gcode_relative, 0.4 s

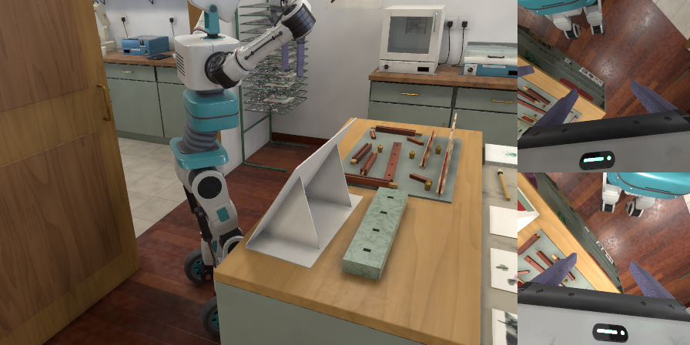R 347 -138 328, 0 0 -100, 0 100 0, 128. L 415 148 407, 0 0 -100, 0 100 0, 128. Base. Camera -335 -1671 663, 30 86 -42, 94 -34 -3

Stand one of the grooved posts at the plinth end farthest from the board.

M100 (base) 15.3 -2.3 -14.7
